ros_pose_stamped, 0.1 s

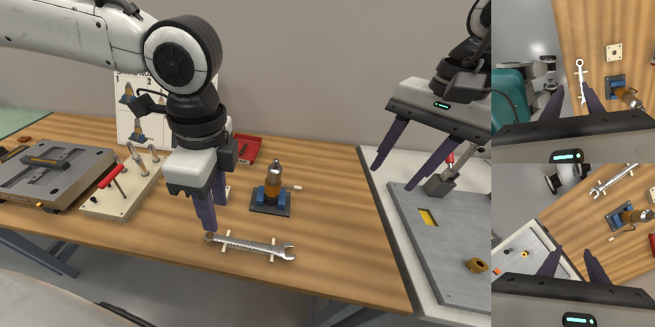R 504 -153 223, 1 0 -100, 54 84 0, 55. L 321 152 189, -2 -1 -100, 99 14 -2, 45. Camera 148 29 498, 69 25 -68, 35 -94 0
right_pose: {position: {x: 0.5038, y: -0.1534, z: 0.2225}, orientation: {x: 0.281, y: 0.960, z: 0.002, w: 0.003}}
right_gripper: {position: 0.0555}
left_pose: {position: {x: 0.3207, y: 0.1523, z: 0.1889}, orientation: {x: -0.655, y: -0.755, z: 0.011, w: 0.003}}
left_gripper: {position: 0.0454}

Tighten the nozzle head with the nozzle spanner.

finished: true
